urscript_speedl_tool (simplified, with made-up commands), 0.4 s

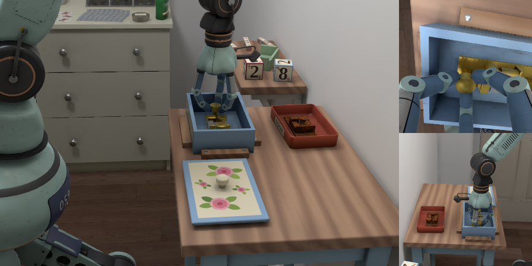R 50 496 1077, 0 100 -1, -27 -1 -96, 20, tips 0 -17 146, 15 8 146, -16 10 146. Base. Camera 541, 1 47 88, 100 -2 0

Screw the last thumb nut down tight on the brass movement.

speedl(in_tool([0.000, 0.000, 0.000, 0.00, 0.00, 1.45]), a=5)
rq_move(210)
set_thumb([0.000, -0.044, 0.017])
set_index([0.050, 0.027, 0.023])
set_middle([-0.049, 0.033, 0.025])
set_base([0.000, 0.000, 0.000])
